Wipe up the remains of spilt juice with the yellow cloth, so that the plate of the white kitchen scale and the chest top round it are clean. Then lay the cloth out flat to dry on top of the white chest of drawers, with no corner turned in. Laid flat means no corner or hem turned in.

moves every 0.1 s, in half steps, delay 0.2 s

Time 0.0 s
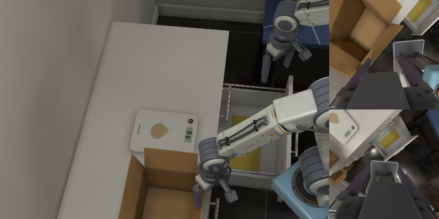C558 R565815476500600500581500559080e630724454 L513826382500600500581500559080e572719387

hold
E490499
E465496
E432492
E401488
E383485
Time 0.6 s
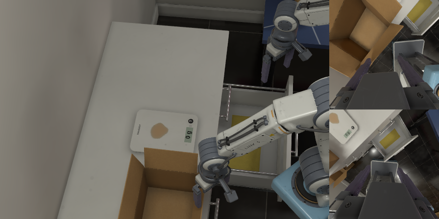C558 R565815476500600500581500559080e630724454 L513826382500600500581500559080e572719387

E384485
E403488
E437492
hold
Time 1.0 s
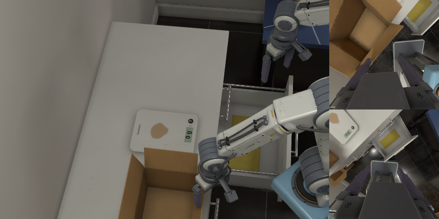C558 R565815476500600500581500559080e630724454 L513826382500600500581500559080e572719387

hold
hold
hold
hold
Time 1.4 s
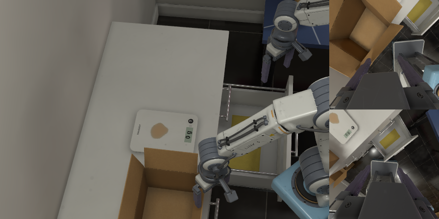C558 R565815476500600500581500559080e630724454 L513826382500600500581500559080e572719387

hold
R498506520501496502500 L515482508501496502500
R495512544503490503500 L532468520501490502500
R492518572502482506500 L554464549501482504500
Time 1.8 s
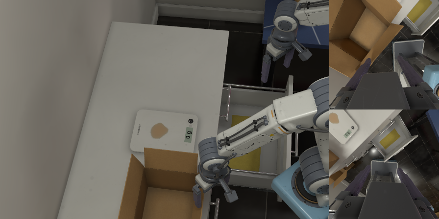C558 R565816477500600500580500560080e630724454 L513826382500600500580500560080e573719388

R493522587502478506500 L567474577502476506500
R491526594504474507500 L573490598505474506500
R492526593505474506500 L573500606505474506500
R490526590506474508500 L572508610505476506500
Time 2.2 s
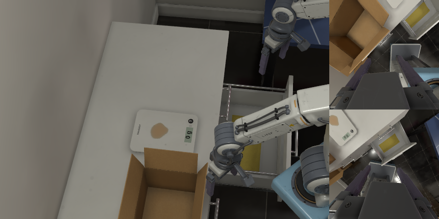C558 R564819491496600501573502569080e627727460 L524821393497600501572502569080e588718388

R491526589505476506500 L573510611504476505500
R491528589506476508500 L571512613507476505500
R491530589505476506500 L569516612507476505500
R491538586504476507500 L566524612507476505500
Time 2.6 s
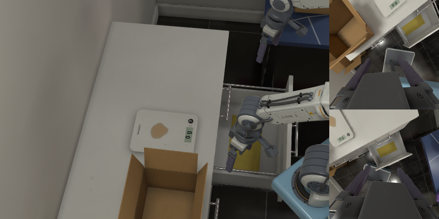C558 R562824506492600503561503579080e623730467 L536822412492600502561503579080e596719383

R492546580504476507494 L563534612505476503494
R492558575504478507500 L556548610505476503500
R494568568505478506495 L551562606505476503495
R493580560505480506500 L541576601505478503500
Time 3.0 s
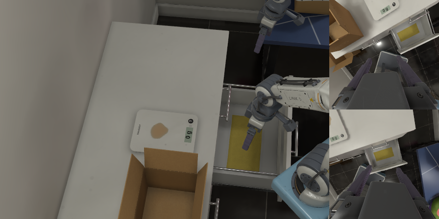C558 R561831521487599504549503587074e620736476 L547827431489599503549503587074e589719383

R496590551505482506494 L532588596505482503494
R494596539504484505500 L521600587505484503500
R497602531504486505494 L512608579503486503494
R498606523503488503500 L505614571503488503500
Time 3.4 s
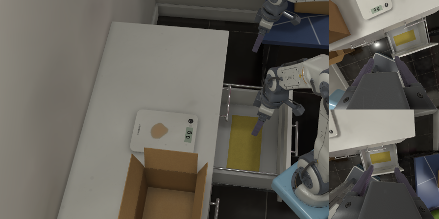C558 R560846530484599504538502592063e615744485 L552842448485599504538502592063e578720404

R499610517503488503493 L500618565503490503493
R499610514503490503500 L499620561504490502500
R499610511503490503494 L498620557503490500493
R499610511503490503500 L498620557503490500500
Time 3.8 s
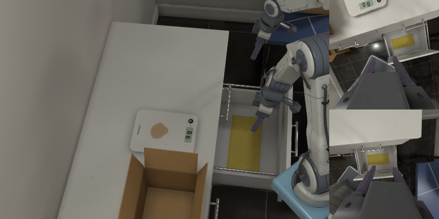C558 R559865534482598504531502595050e610755492 L553862460483598503532502595050e572731431

R499610511501490504493 L495618556503490500494
R499610511501490504500 L494618558503488503500
R499610511503490503493 L495616559503488503493
R499610511503490503500 L495616559503490503500
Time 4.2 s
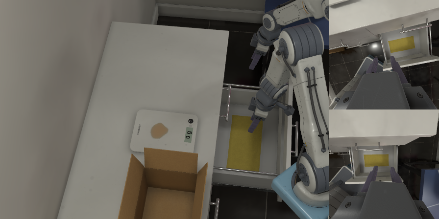C558 R559885536479598504525502597037e607768498 L552883469483598503526502597037e568749450

R499612511503490503494 L495616559504490502494
R499612511503490503500 L495616559504490502500
R499608511503492503497 L494614558503490503497
R498590510503492503500 L494594549503492503500
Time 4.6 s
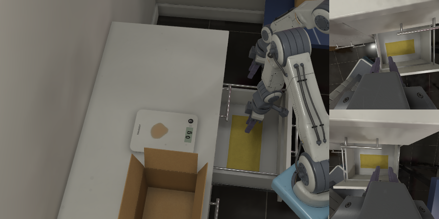C558 R559904538478597504519501598024e604784503 L551904479481598503520501598024e567769463

R499566508 L497570537501494502500
R500536506501496502500 L498538523
R500516503
R500504500
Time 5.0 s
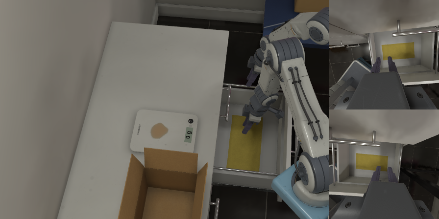C558 R559918539476597504516500599021e603797504 L551918486480598503515501599021e567784468

L500500500
L500500500
hold
hold
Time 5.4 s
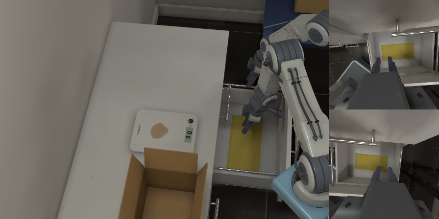C558 R559918539476597504515500599021e604797504 L551918486480598503515500599021e567784468

R500504500 L500504500
R500514500e500514500 L500514500e500514500
R500526500e500526500 L500526500e500526500
R500538500e500538500 L500538500e502538499
